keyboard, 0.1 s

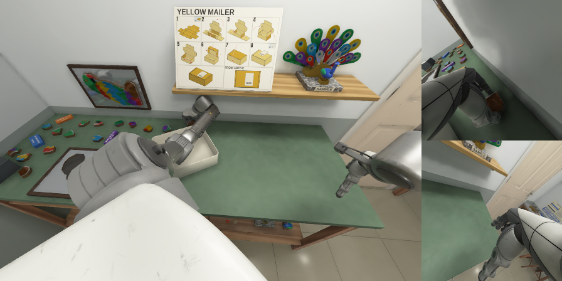R 404 414 225, 0 100 0, 77 0 64, 104, tips 9 -10 133, 25 112 135, 7 113 135, -11 113 131. L -132 667 784, 3 99 12, 97 0 -25, 26, tips 14 -21 134, 16 -79 135, 7 -47 74, -11 -44 66. Base. Head 50 47. Camera 687, 0 73 68, 100 0 0

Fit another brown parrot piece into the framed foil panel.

L> r5 x15 ring 0 0 -1
